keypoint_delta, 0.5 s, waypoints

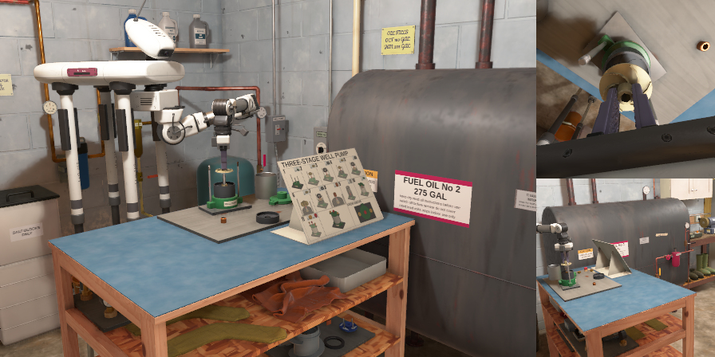R -176 355 1866, 0 100 0, 8 0 -100, 18. Base. Camera 542, 0 21 98, 100 1 0

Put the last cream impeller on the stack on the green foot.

R498508499502499497500499506 B500500500
